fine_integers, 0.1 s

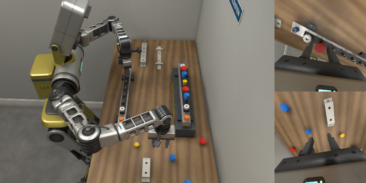R 476 -383 132, 0 0 -100, -99 11 0, 46. L 338 154 105, 0 0 -100, 15 -99 0, 47. Base. Camera 354 -1013 1113, 3 70 -71, 100 -5 -2
47589,-38313,13230,20906,-23440,-33,4633,33785,15386,10536,31327,2328,15,4700,0,0,0

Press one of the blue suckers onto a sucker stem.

47576,-38327,13213,20905,-23442,-36,4633,33762,15328,10502,31336,2324,-2,4700,6,0,1
